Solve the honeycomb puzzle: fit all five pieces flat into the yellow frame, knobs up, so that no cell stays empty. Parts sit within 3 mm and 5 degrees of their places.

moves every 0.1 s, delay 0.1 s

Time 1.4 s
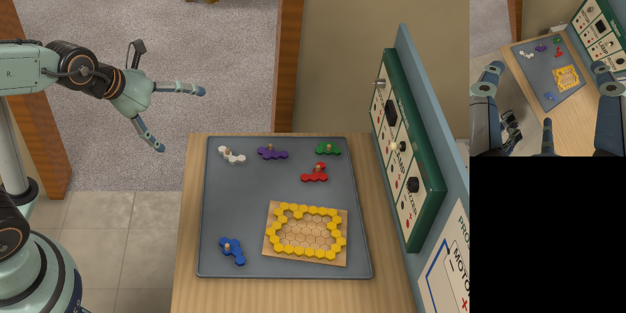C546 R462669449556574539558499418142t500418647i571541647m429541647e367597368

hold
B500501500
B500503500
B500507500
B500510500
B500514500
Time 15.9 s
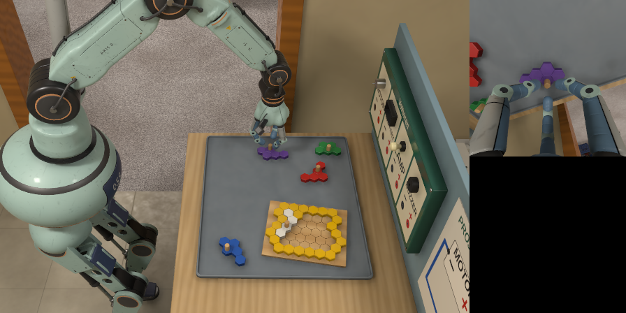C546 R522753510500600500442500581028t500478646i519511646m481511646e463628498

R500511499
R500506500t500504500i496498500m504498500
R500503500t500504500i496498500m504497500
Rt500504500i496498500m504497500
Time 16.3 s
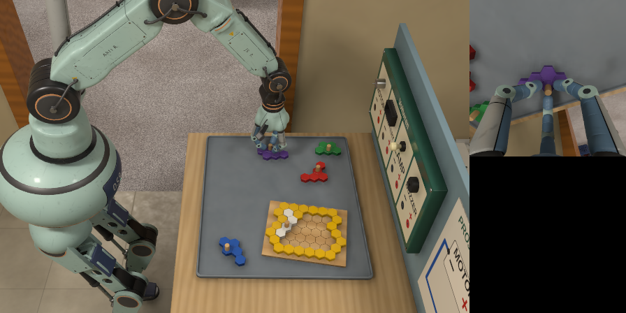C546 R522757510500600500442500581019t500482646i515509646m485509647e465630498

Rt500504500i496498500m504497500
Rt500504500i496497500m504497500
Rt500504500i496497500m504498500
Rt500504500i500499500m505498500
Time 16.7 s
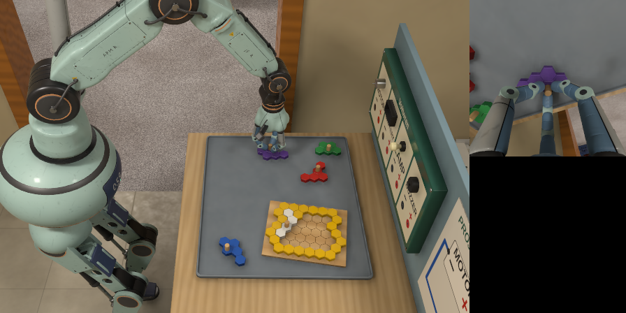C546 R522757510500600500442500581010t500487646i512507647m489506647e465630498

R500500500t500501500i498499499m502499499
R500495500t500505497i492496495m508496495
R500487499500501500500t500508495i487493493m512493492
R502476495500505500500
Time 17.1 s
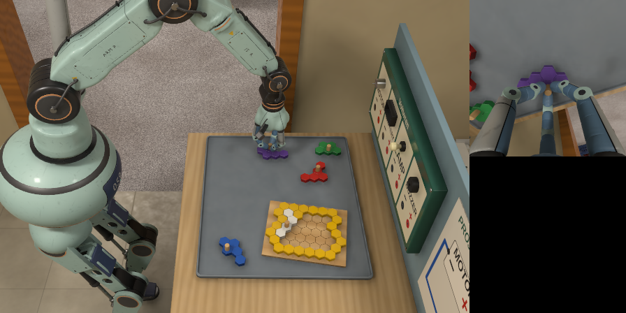C546 R522754510500600500442500582007t500488646i511506646m490506646e463629498

R504469489500511500500i489494494m510494494
R507470479500522500500
R511475468500532500500
R513481460500539500500t500508496i489494494m511494493
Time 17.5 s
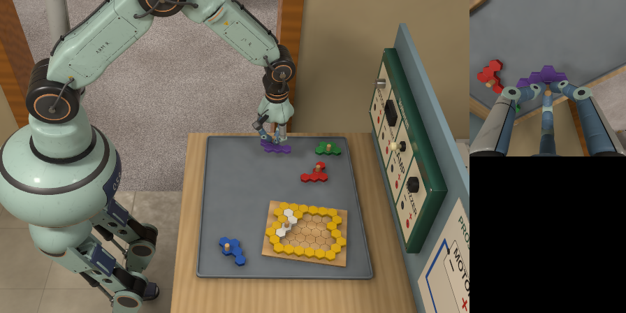C546 R525742501500600500471500596007t500488646i510506646m490505646e459623493

R515486456500544501500
R515491456500545501500t500509495i487493492m513493492
R515494455500545500500t500511494i486492491m514492491
R515496455500546500500i485492491m515491491
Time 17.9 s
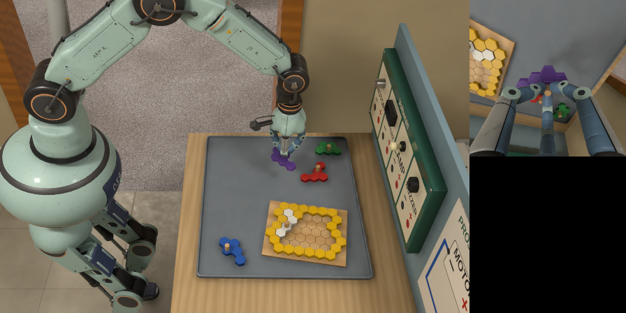C546 R531737481500600500537500593006t500489646i510506646m491505646e461624484

R515498455500546500500
R516501455500546500500
R516503455500546500500
R515506456500544500500
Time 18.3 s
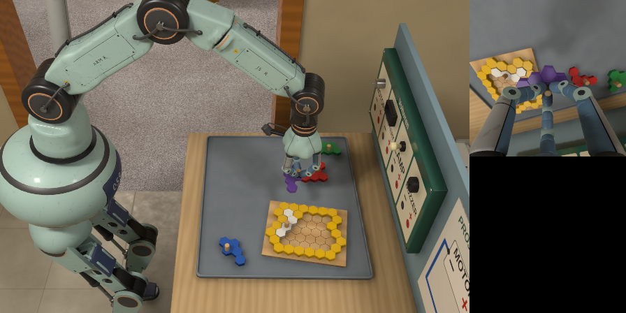C546 R538737462499600501588500547006t500489646i510506646m491505646e465631475

R514509456500544500500
R512514463499538500500
R510518470499530500500
R507521481500520499500
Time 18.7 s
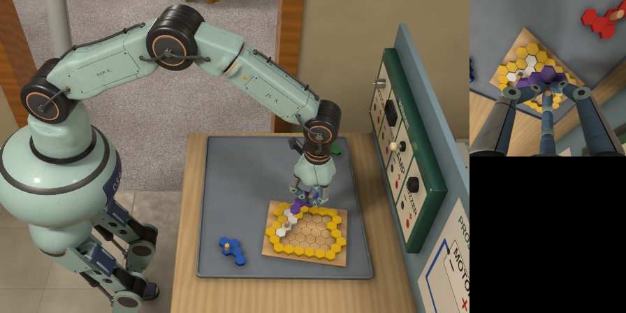C546 R543743445499600500600501491006t500489646i510506646m491505646e470641467

R503520491500510499500t500509496i488493493m512493493
R501515498t500508496i489494494m511494494
R500509500t500507496i490494494m510494494
R500504500t500508496
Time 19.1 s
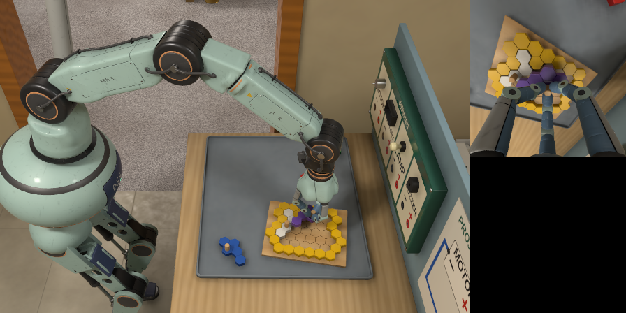C546 R544750443500600500598500482006t500488646i510506646m490505646e471645465

R500502500
hold
hold
hold
R500503500499498500500
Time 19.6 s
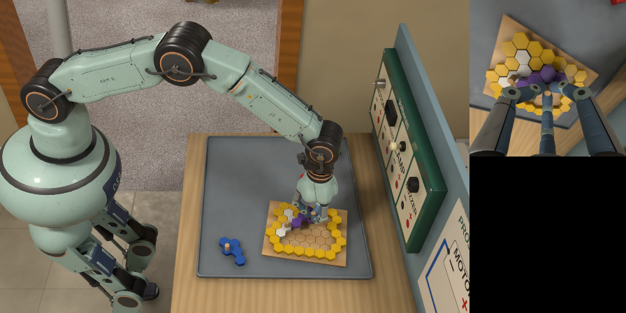C546 R544750443500600500598500483007t500488646i510506646m490505646e472645465

R501506499498497500500
R500508499
R500508500499499500500
R500508500
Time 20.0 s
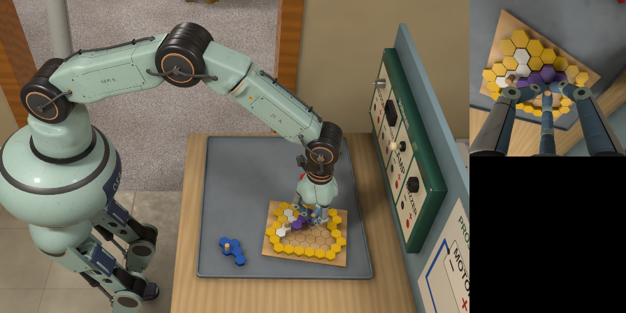C546 R544753442500600498599500485007t500488646i510506646m490505646e472647465

R500507500
R500504500
R500502500
hold
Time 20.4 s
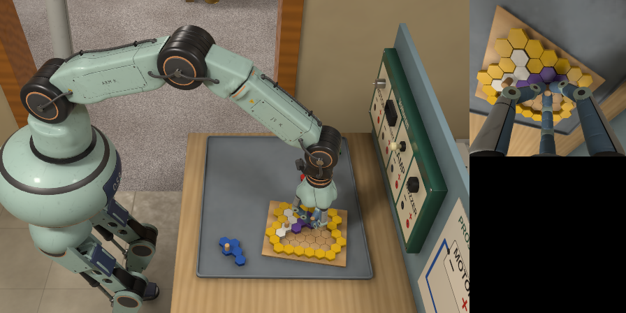C546 R544755442500600498599500486006t500488646i510505646m490505646e473648465

hold
R500500500t500504498i495497497m505497497
Rt500499500i499500500m501500500
Rt500498500i502501500m498501500
Rt500496500i504502500m496502500
R500500500t500493500i506504500m493504500
Rt500493500i506504500m493504500
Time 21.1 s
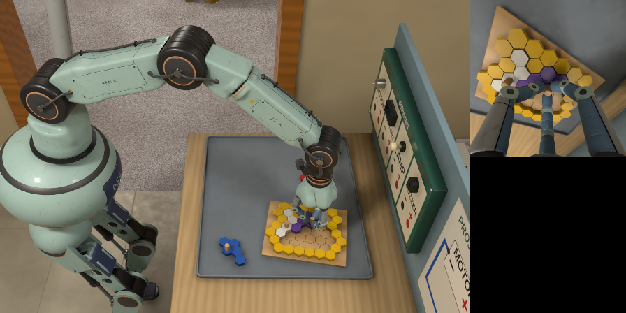C546 R544755442500600498599500486015t500484646i514507646m487507646e473648465

Rm496503500
R500497501i502501500
R501491502t500500501
R504486512
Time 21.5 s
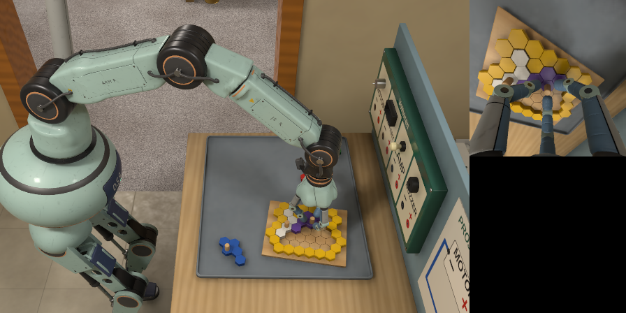C546 R544754443500600498599500486024t500479646i518510646m483509646e472647466

R508484527501499500500
R512486542t500498500i502501500m498502500
R515490553500499500500i502501501
R517494559500498500500
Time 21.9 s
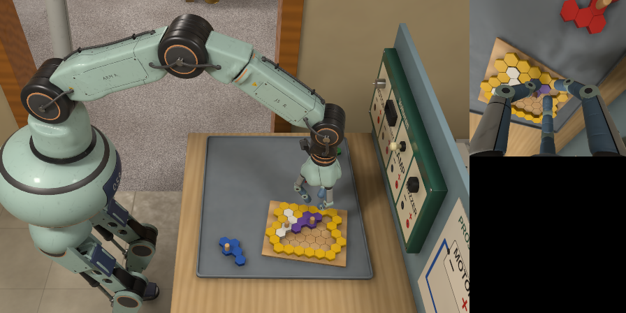C546 R549748460500600498599500487027t500478647i519511646m482511646e473645474

R517496560501498500500
R517498559
R517500560501499500500
R516501559501498500500
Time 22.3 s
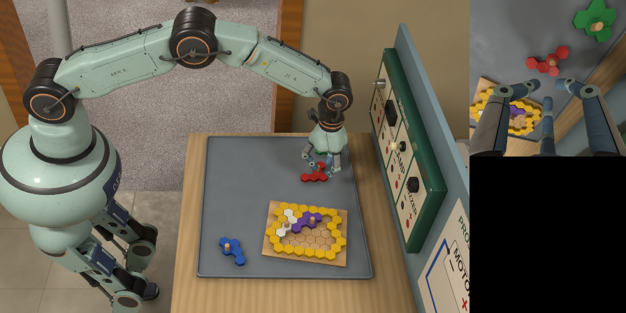C546 R558747489500600499599500490029t500477647i520511647m481511646e477650487

R516503556
R514505548501499500500
R510507535501499500500
R506507522
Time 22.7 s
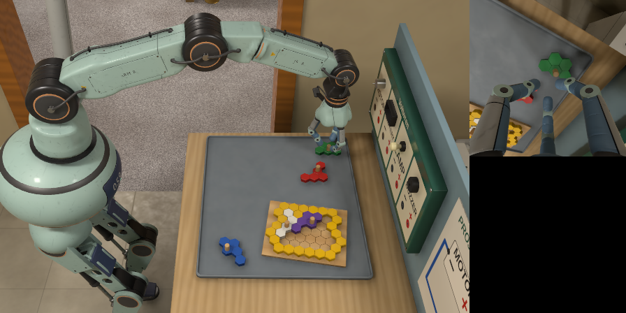C546 R563749507499600499600500491029t500477647i520511647m481511646e480662497

R503507509
R501506502
hold
hold
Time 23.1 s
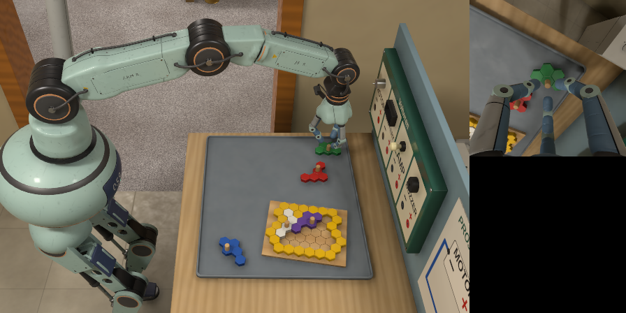C546 R564751509500600500600500491029t500477647i520511647m481511646e481665499

hold
R500504499
R500508498
R501512498
R501513499t500505500i495497500m504498500
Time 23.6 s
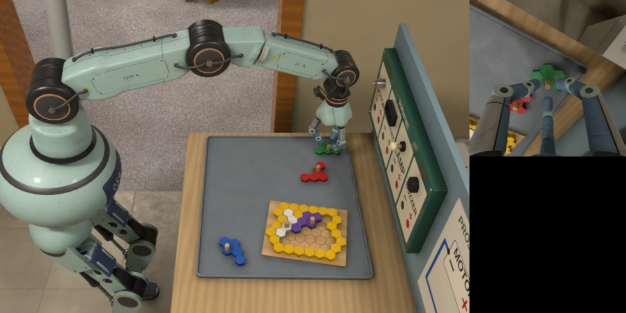C546 R564753509500600500600500491029t500477647i520511647m481511646e481667498

R500510499
R500506500t500505500i495497499m504498500
R500503500t500505500i494497499m504497500
Rt500505500i495497500m504497500
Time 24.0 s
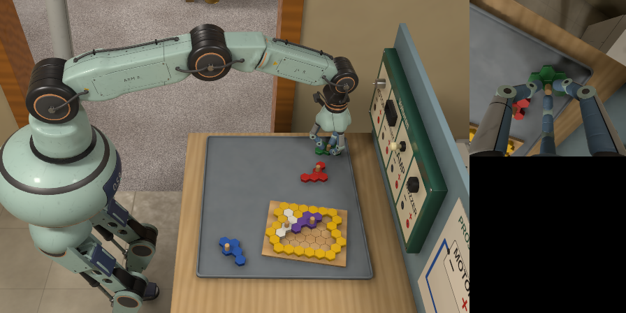C546 R564757509500600500600500491018t500483647i514508647m485509646e482668498

Rt500505500m504497500
Rt500505500i496498500m504498500
Rt500505500i495497500m504498500
Rt500501500i498499500m501500500
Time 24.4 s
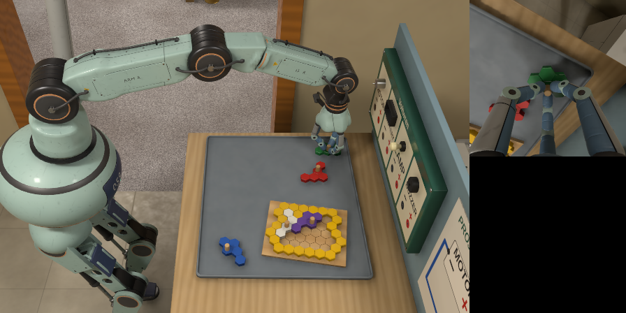C546 R564757508500600500600500491009t500488647i511506648m488507647e482668498

R500500500t500505497i493496496m507496496
R500495500t500510494i487492491m513492492
R500487499t500513492i483490488m517490489
R498475495m516491490
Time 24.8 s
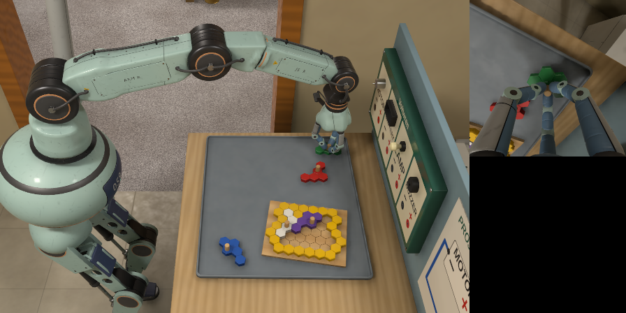C546 R564753508500600500600500491006t500489646i509505646m489506646e481667498

R495466489
R490464475500501500500i485491490
R485469461500502500500
R482477453500502500500
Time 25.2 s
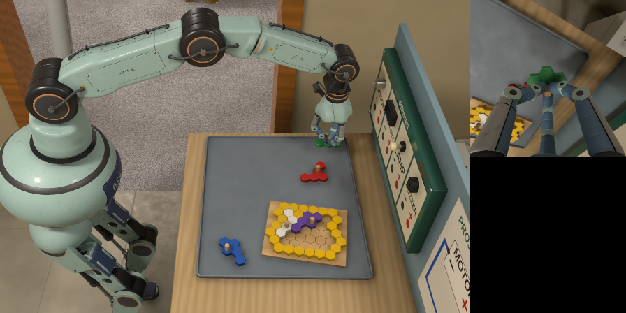C546 R560740498500600500599500490006t500489646i509505646m490506646e477651493

R480483447500502500500
R479489446500503501500
R479493447500503501500
R479496445500503500500
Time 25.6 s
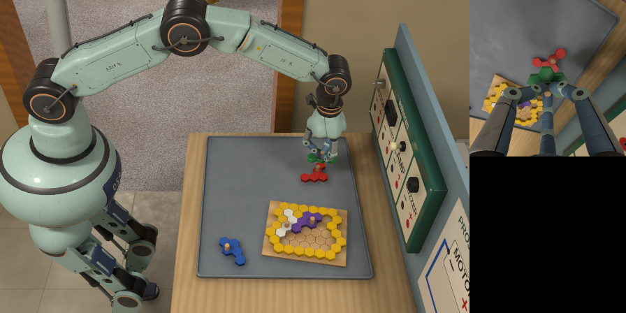C546 R551735475500600501599500486006t500489646i509505646m490506646e471638481

R478498445
R478500445499502501500
R479503446499503501500
R480507446499503500500
